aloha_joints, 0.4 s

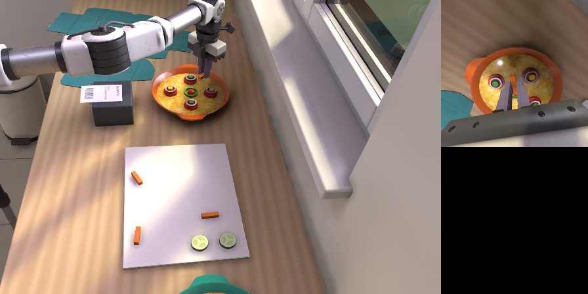R joints -6 98 -100 54 -77 87 7, 807 359 79, -1 0 -100, 78 -62 0, 11. Torso joints 591. Base. Camera 802 -685 815, 6 70 -71, 100 1 10
[-0.100, 1.713, -1.751, 0.940, -1.343, 1.519, 0.119, 0.10, 0.591, 0.000, 0.000, 0.000]

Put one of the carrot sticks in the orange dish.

[-0.137, 1.705, -1.756, 0.894, -1.347, 1.516, 0.143, 0.09, 0.591, 0.000, 0.000, 0.000]
